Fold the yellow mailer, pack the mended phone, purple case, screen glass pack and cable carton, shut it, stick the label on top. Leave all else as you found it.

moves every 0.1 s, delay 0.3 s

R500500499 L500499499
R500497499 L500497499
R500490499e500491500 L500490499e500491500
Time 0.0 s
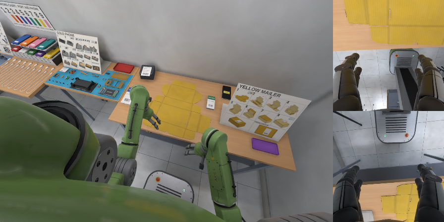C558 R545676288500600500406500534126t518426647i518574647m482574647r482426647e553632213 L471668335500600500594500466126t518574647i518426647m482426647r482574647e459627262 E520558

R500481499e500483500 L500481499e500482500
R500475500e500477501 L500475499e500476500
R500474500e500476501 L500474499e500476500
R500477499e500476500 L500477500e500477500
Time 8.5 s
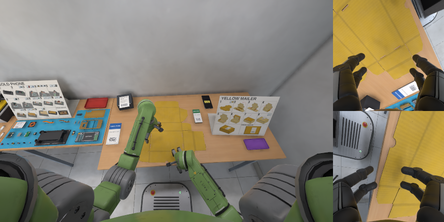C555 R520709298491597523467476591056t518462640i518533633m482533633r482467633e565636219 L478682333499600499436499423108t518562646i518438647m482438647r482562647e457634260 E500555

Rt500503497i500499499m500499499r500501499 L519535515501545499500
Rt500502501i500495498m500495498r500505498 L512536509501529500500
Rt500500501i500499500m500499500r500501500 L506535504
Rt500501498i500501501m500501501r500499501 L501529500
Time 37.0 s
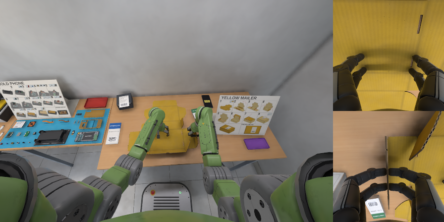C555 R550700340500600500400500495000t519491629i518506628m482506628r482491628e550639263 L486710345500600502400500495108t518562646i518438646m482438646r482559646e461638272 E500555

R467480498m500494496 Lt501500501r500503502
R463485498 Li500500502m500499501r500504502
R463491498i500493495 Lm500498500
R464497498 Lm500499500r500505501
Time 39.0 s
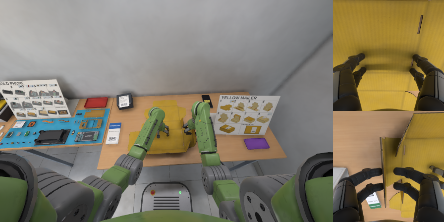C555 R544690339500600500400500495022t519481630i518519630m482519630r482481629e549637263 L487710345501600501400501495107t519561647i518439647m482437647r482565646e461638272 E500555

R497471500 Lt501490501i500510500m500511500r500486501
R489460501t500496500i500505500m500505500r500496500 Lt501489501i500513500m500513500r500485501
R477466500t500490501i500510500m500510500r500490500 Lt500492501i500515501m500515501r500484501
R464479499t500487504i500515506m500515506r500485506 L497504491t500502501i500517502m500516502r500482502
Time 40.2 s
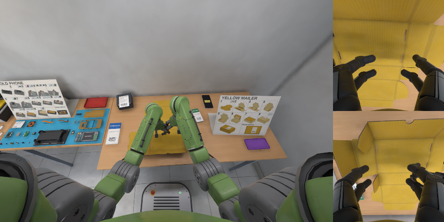C556 R516681337501600500400501494089t519446647i518550647m482551647r482446646e542634267 L483692338500600502401500487077t518562647i518469635m482468635r482536638e460637265 E500555

R499545499i500504499m500501500 L475494453507457497500t500495494
R500538499i500499500 L476498458506459497500t500495496
R501529500m500499500 L479503467505465497500t500502501m500499499
R501521500 L482509476504471496500t500502503
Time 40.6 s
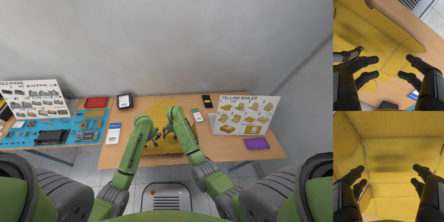C555 R512700337501600499400501494110t519438647i518564647m482563646r482438647e541639266 L475687321502599512423509437059t518546646i518471631m482470632r482530632e453638244 E500555

R501517500e501501499 L484514484503474496500t500496496e495501473
R502514499e501500499 L489513490502480497500t500497496
Rt500501500 L494508495501490499500t500510502
R503514498r500502500 L499503500500497500500t500507505
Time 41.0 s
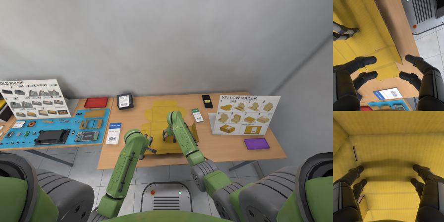C555 R512710338500600500400500494109t519437647i518562647m482562646r482437647e541640267 L466689309500598519461518410060t518544646i518468631m482468631r482532631e447636225 E500555

Lt500498500
Lt500501500
Rm500500501r500503501 L500500502t500508501
L500501502t500506502
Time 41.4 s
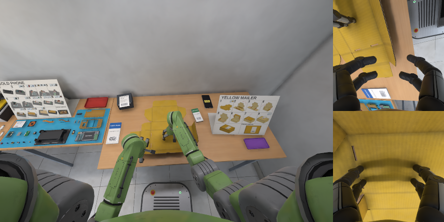C555 R512710339500600501400500494109t519437646i518562646m482562646r482436646e541640269 L464692308500598521475520405064t518548646i518468631m482468630r482532631e447637221 E500555

Rt499502501 L501518502499500500500t500505501
Ri500499501r500503502 L501539503498500500500t500503500
L501546506498502500500t500504500
Rr500504502 L500538508498504500500
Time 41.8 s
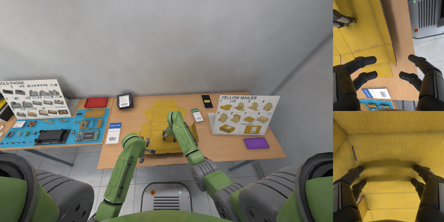C555 R512710339500600501400500494109t519437646i518563646m482562646r482437646e541640269 L464692308500598521475520405067t518552647i518468631m482468630r482532631e447637222 E500555

Ri500499501 L499519512498508501500
Rt499502500r500504501 L498501517499512502500t500503501i500501500m500501500r500499500
L501493520501517503500t500497503i500513496m500513496r500487496
R502514498t500502500r500504501 L506488522501523504500t500483503i500523490m500523490r500477490
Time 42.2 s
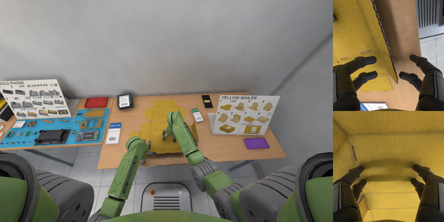C555 R512710339500600501400500494109t518437647i518563646m482562647r482437647e541640268 L465708310500599517471516406071t518555646i518468631m482468630r482532631e448640225 E500555

L512487520500526505500t500473501i500527486m500526486r500473486
L515488517500526505500i500517491m500517491r500481490
Rt500503501r500505502 L517491514500525504500t500483496i500511497m500511497r500487495
Ri500498502 L518492511500525504500i500504503m500508501r500490498
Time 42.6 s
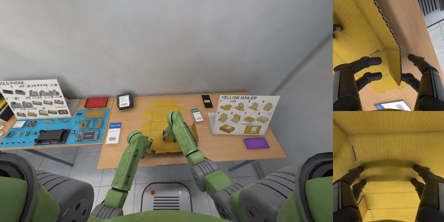C555 R512710339500600501400500494109t518437646i518563646m482562647r482437646e541640268 L466705317500599517446514417047t518547649i518484625m482484625r482518626e449641231 E500555

L519493509500523504500m500508499r500489496
L520495507500520503500t500513498i500495510m500500507r500498506
Ri500498501r500506501 L522496506500517503500t500489483i500488509m500493507r500503505
L523497504500515502500t500490480i500483507m500485506r500510504
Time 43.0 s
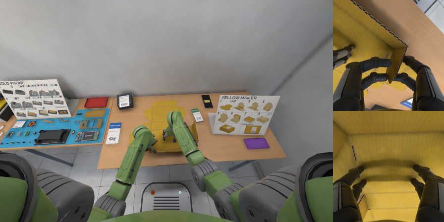C555 R512710339500600501400500495109t518438647i518563647m482562647r482437647e541640268 L472702322500598517419510442012t518525646i518498620m482492624r482511626e450641237 E500555

L523500501499513502500t500492483i500481503m500478503r500516501
Ri500498501 L521501498499510501500t500504488i500481502m500478500r500518500
L505502498500508501500t500510495i500486501m500488499
L486501498500506501500t500508497i500492500m500496498r500507499
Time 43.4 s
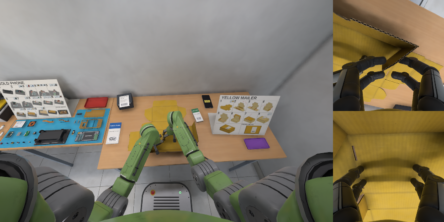C555 R512710339499600501400499495109t518438647i518562647m482562647r482437646e541640268 L481700323500598518407506463021t518522631i518485630m482482632r482517631e451641241 E500555

Rr500507502 L470501492499505501500t500506500
Ri500497501m500499500 L464500483499504500500t501503501m500501499
L471490477500506501500t500501505
L483478477500507502500t500499506
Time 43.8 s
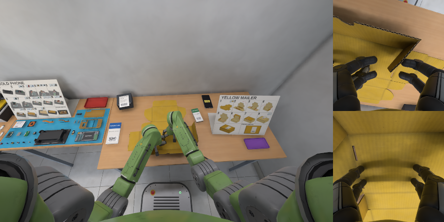C555 R512710339500600501400500495109t518438647i518563647m482563647r482437646e540640268 L480700322500598518403504474046t518531624i518469631m482467631r482531631e451641241 E500555

Ri500497501 L489479495499507500500t500498505
L489490516497505498500
Rr500508502 L488501537495504496500
L487507549495503496500
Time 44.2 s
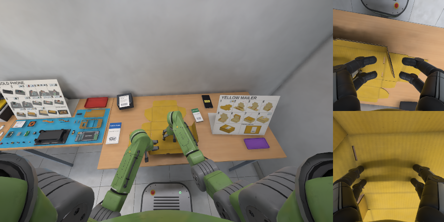C555 R512710339500600501400500495109t518438647i518563647m482562647r482437646e541640269 L471695312500598517402503483049t518533629i518469631m482468630r482532631e448640230 E500555

Rm500499500 L486509554495503496500
Ri500496501 L486510554495503496500
L486510554496503495500
L486510553496503495500
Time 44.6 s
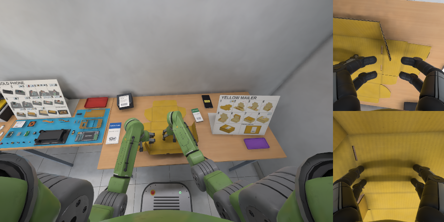C555 R512710339500600501400500495109t518438647i518563646m482562646r482437646e541640268 L465695327507599511401508488047t519532630i518469631m482468630r482532631e451640241 E500555

Rr500509502 L486509553496503495500
Ri500496502 L487509552497503496500
L491506536498502498500
L496503516
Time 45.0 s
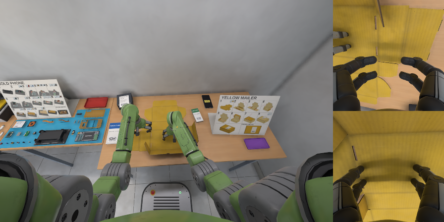C555 R512710339500600501400500495109t518438647i518563646m482562646r482437646e541640268 L460699348515599504401515492047t519532630i518469631m482468630r482532631e452638266 E500555

Ri500495502
L501500500501500500500
Rt501503501r500510503
Rr500510502 L501502501
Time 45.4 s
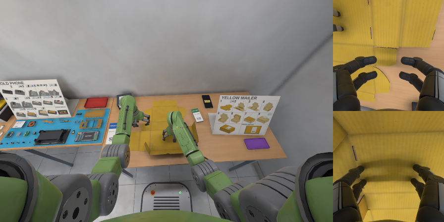C555 R512710339500600501400500495109t518438647i518563646m482562646r482437646e541640268 L456701360518598500402518494047t519532630i518469631m482468630r482532631e449632283 E500555

L501513501
Rm500498501 L502525501
Rt500503500 L502532501
Rr500510502 L502533501
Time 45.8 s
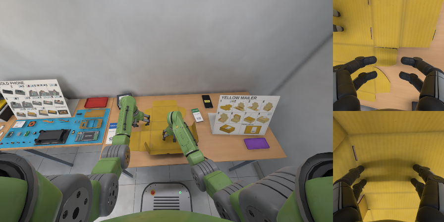C555 R512710339500600501400500494109t519438647i518563646m482562646r482437647e541640268 L457701360518598501402518494047t519532630i518469631m482468630r482532631e449633283 E500555

Ri500494502 L504523500
L506510500
Rm500498501r500511502 L508505500
L509504500
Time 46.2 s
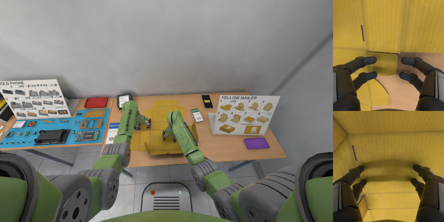C555 R512710339500600501400500494109t519438646i518563646m482563646r482437646e541640268 L457714360518598500402518494047t519532630i518469631m482468630r482531630e450634285 E500555

L508499500t500500501r500500501
L506492500
Rr500511503 L506485500500500498500t500498501r500498501
Ri500494502r500512503 L509479501501500496500t500496500
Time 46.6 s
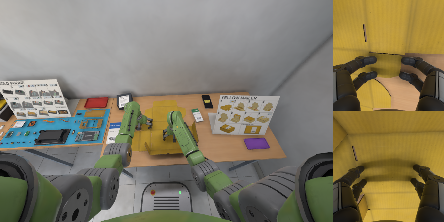C555 R512710339500600501400500494109t519438646i518563646m482562647r482437646e541640268 L460714360517598501402517495049t519533630i518469631m482468630r482533630e451634286 E500555

L513478501501500496500r500496500e501502494
Ri500494502 L517478501t499494498r500495499e504502495
L523481502501500499500t499493498r500494498e506501497
Rt499502501 L528484502t500492498r500493498e508499498
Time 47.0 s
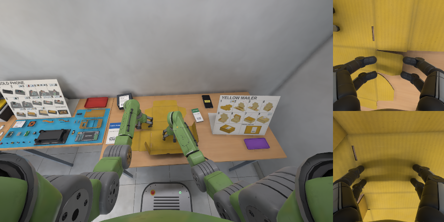C555 R512710339499600501400500494108t519438646i518562647m482562647r482437646e541640268 L462707360520598502402520495052t519536632i518469631m482468630r482536632e451634283 E500555

Rr500514502 L532490502t500492499
L533496502500500498500r500495500
L531505502500500500500
Rm500499500 L528512502500500502500r500502502
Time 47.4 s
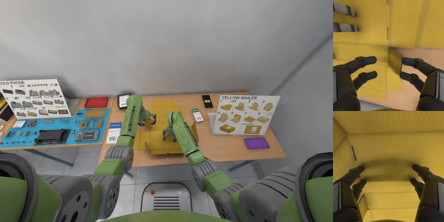C555 R512710340499600501400499495107t519438647i518562647m482561647r482436647e541640268 L470697361520598504402520495047t518532629i518469631m482468630r482531630e453634282 E500555

L526518501500500502500t500503504r500505503
Rt500500501 L524522501t500506504r500507504
L522520503t501505502r500504501
L519520502t501504501
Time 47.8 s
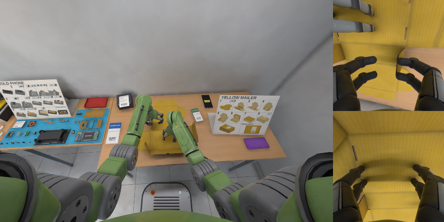C555 R512710340500600501400500495107t518439647i518563647m482562647r482439647e540640269 L481698362517598504402518495041t518525628i518469631m482468630r482526629e457633284 E500555

Rt499500500m500499500 L515521501
Rt499499500 L511520501t500502501
Rr500510503 L500504500
L487484500
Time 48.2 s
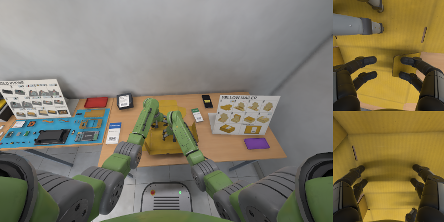C555 R512710339500600500400500494107t519439647i518562647m482562647r482439647e541640268 L490706361518598504402518495047t519532631i518469631m482468630r482531631e461632285 E500555

Rt499499499 L475475500
Rr500509502 L469478500
Rt500500499m500501500 L464486500t500499500
Rt501500500 L462492499t500499499
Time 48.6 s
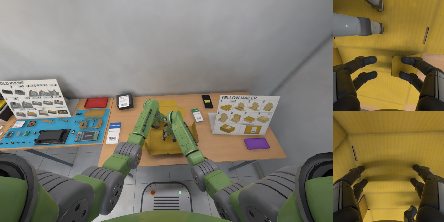C555 R512710339500600501400500494108t518438647i518562647m482562647r482439647e540640268 L488705361518598505402518495048t519533632i518469631m482468630r482531631e461633285 E500555

L465487497
Rr500508502 L470477493
Ri500494501 L470481486t500500499
L468496477498500500500
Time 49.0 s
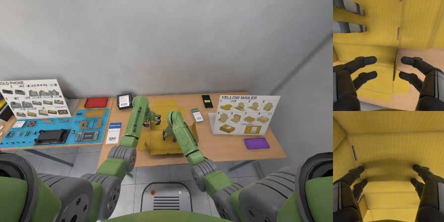C555 R512710339500600501400500494108t518438646i518562647m482562647r482439647e541640268 L473699360518598505402518495048t519532632i518469631m482468630r482531631e456634282 E500555

Rr500508502 L466508471
L465513468498500500500
Ri500494502r500507502 L465516467498500501500
L465517467498500501500
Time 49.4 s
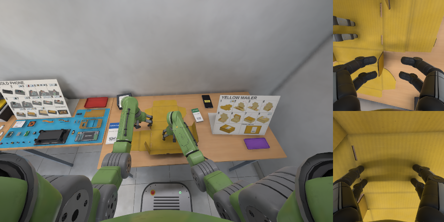C555 R512710339500600501400500494108t519438647i518562646m482562647r482439647e541640268 L460694353519598504402519495047t519532631i518469631m482468630r482531631e452635275 E500555

L465516467498500501500
L466515468498500500500
L477511478
L491506491
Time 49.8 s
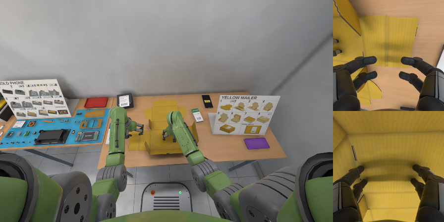C555 R512710339500600501400500494108t519438647i518562646m482562647r482439647e541640268 L446700339518598502402518495047t519532630i518469631m482468630r482531631e449639264 E500555

Rr500506502
hold
hold
Ri500494503
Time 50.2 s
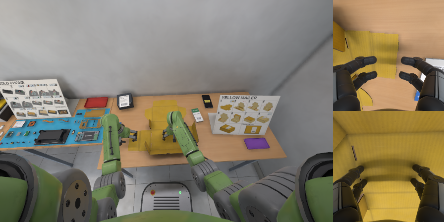C555 R512710339500600501400500494108t519438647i518562646m482562647r482439647e541640268 L438703331519598501402519495047t519532630i518469631m482468630r482531631e448640257 E500555

Rm500499500 L500501502
L500501503
Ri500495502m500499500r500506502
Rm500501500
Rm500501500r500505502
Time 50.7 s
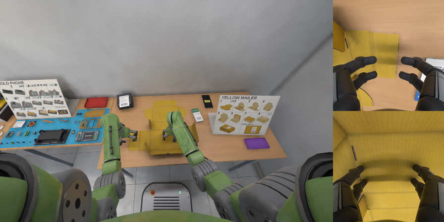C555 R512710339500600501400500494108t519438647i518562647m482562647r482439647e541640268 L438703331518598501402518495047t519532630i518469631m482468630r482531631e448640257 E500555

hold
L501505501
Ri500496501 L502515502
L502524502
L502527502
Rr500505501 L503523502
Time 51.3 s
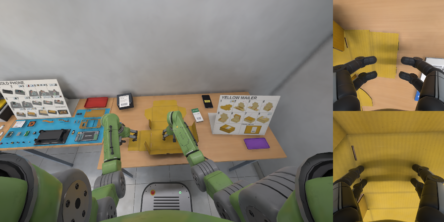C555 R512710339500600501400500494108t519438647i518561647m482562647r482438647e541640268 L438704331518598501402518495047t519532630i518469631m482468630r482531631e448640257 E500555

L505513502
L508506501
Ri500497502 L510505500r500501501
L510502500t500500502r500501501
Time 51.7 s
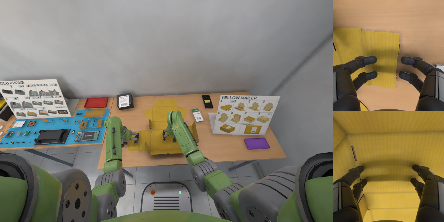C555 R512710339500600501400500494108t519438647i518561647m482562647r482438647e541640268 L439713332518598501402518495047t519531630i518469631m482468630r482531630e448642259 E500555

Rr500504502 L508495500499500498500
L507488500499501496500r500500501
Re500501498 L507482500500500495500t499496500r500498500e500501498
Ri500498501 L510479501500500495500r500496500
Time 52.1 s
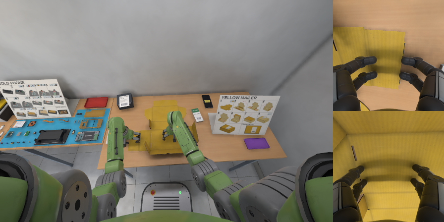C555 R512710339500600501400500494108t519438647i518562647m482562647r482438646e541640268 L441713333517599501402517495049t519533630i518469631m482468630r482533630e448642258 E500555

L515478501500500496500t499493498r500495499
Ri500499501 L519478502500500497500t500494499i500501500m500501500r500495500
L523481502t501492498i500506498m500506498r500491498
Ri500500501 L526486502r500490498
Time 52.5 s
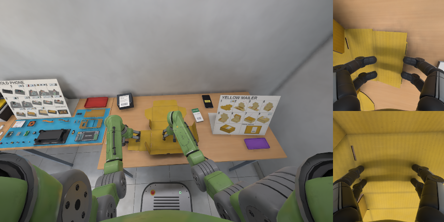C555 R512710339499600501400499494107t519438647i518561647m482562647r482437647e541639268 L443707332522598501403522495052t518537633i518469631m482468630r482536632e449641257 E500555

Rr500506502 L530492502
Ri500500501 L530499501t500494498i500504499m500504499r500493498
Ri500500501 L526506501t500494499i500507499m500507499r500492499
L520512501499500499500t500495500m500507499r500493499
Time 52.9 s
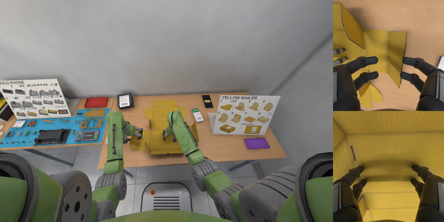C555 R512710340499600501400499494107t519438647i518561647m482562647r482438647e541639269 L450697333523597502403523495045t518534631i518473629m482472629r482532630e450640257 E500555

Rr500504501 L514516500499500502500t500497502i500506499m500506499r500495501
Rr500503501 L506516501499500505500t500498503i500506499m500506499r500497502
L495514502499500508500t500496500i500507498m500506499r500498503
L487509505500500511500t500498500i500502501m500502501r500499502
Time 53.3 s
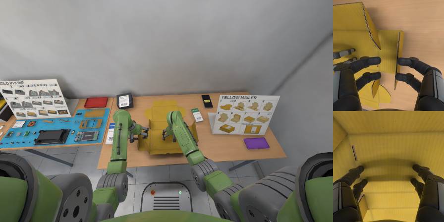C555 R512710340500600501400500494108t519438647i518562647m482562647r482439647e540639268 L459697334523597502403523495028t518523626i518479628m482478628r482520626e451640257 E500555

Rr500503501 L484507505499500512500t500497500i500501501m500501501r500498501
Rr500502501 L487505505499500511500t500497501i500501501m500501501r500498501
L492503503t500496500i500503500m500503500r500496500
L496502502500500503500t500496499i500504499m500505499r500495499
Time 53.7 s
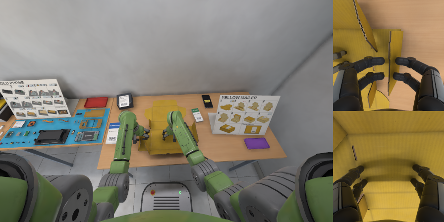C555 R512710339500600501400500494108t519438647i518562647m482562647r482439647e541639268 L458702334512599501401512495019t518520628i518485627m482484627r482517628e452640257 E500555

L497502501t500496499i500505499m500505499r500494499
L498502501t500496499i500506499m500506499r500494498
Rr500502502 L497502501500500501500t500496499i500506498m500505498r500493498
Ri500499500 L499498501t500495499i500506498m500506498r500493498
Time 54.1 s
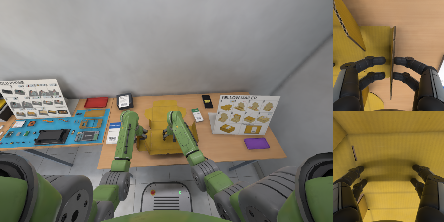C555 R512710339500600501400500494108t519438647i518562647m482562647r482439646e541639268 L453704334502600500400502495013t518516629i518487628m482486628r482515628e452640258 E500555

Rr500501502 L502490502t500495499i500505498m500505498r500493498
L508481502i500505499m500505500
Ri500500501 L509483502t500497499m500505499r500493498
Li500506498
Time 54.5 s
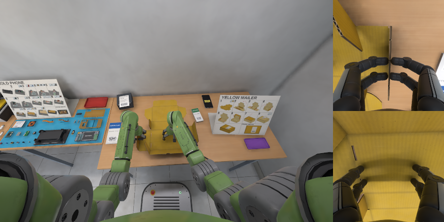C555 R512710339500600501400500494108t519438647i518562647m482562647r482438647e541639268 L452704334501600500400501495002t518511628i518493627m482493626r482509627e452641258 E500555

Ri500501501
Lr500492496
R501501501500500500500 L501500501500500500500
Rr500501500
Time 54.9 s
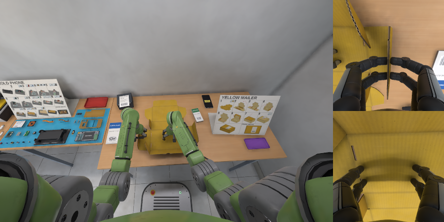C555 R512710339500600501400500494108t519438647i518561646m482562647r482438647e541639268 L454698335501600500400501494000t518509628i518494628m482494628r482510628e452639258 E500555

L501500501
Rr500500499 Lr500493496
R501501498
Rr500499500
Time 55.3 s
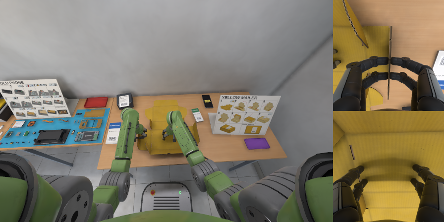C555 R512709339500600501400500494109t519438647i518562647m482562647r482439648e541639267 L454698334501600500400501494000t518509628i518494628m482494628r482509628e452639257 E500555

R501502498e500493501 L501498499e500493501
R503508497 L506491500t500497499m500505497
R505514495499500500500 L513482500500501501500
R505516494 L521478500
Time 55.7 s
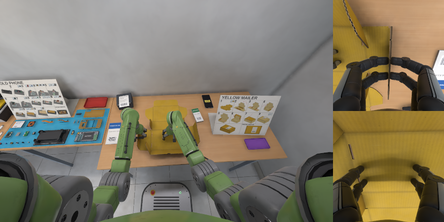C555 R512709339500600501400500494109t519438647i518563647m482562647r482439647e541639267 L454698334501600500400501494000t518509628i518494628m482494628r482509628e452639256 E500555

L528478500
Ri500498501 L533482501
L536487501i500506496
L537493502m500506496
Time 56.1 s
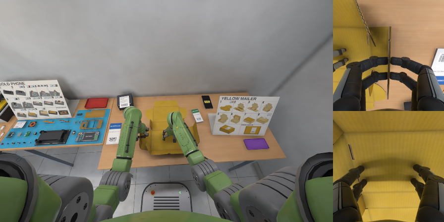C555 R512712340500600502400500494109t519438646i518563646m482562647r482438646e541640268 L459694335500600501400500495000t518509629i518494628m482494628r482509629e454638258 E500555

L532498501i500507494
L506501500i500508494m500508494
Ri500497501 L477504499
Rm500499500 L459509498
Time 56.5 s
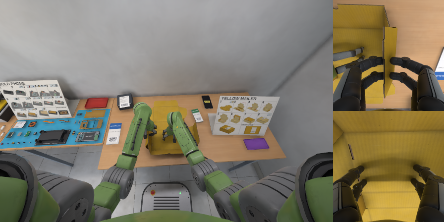C555 R512712340500600501400500494109t519438646i518563646m482562646r482438646e541639268 L473688335499600500400499495002t518510629i518492630m482492629r482510629e456636261 E500555

Ri500496502 L458513498t500498500i500507496m500506496r500494498
Rr500499500 L470512498t500499500i500502499m500502499r500498499
L485507499t500501500i500498502m500498502r500501500
Lt500502500i500497502m500497502r500502500
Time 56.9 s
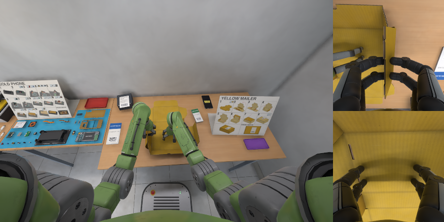C555 R512712340500600502400500494109t519438646i518563646m482562646r482438646e541639268 L467688335500600500400500495000t518509628i518493628m482493628r482510628e455636260 E500555

Ri500496502r500499501 Lt500502499i500496501m500496501r500502500
Rr500499501 Lt500503499i500496500m500496500r500503500
Lt500505500i500493500m500493500r500505500
Rt500499501i500495502 Lt500509502i500490501m500490501r500509501
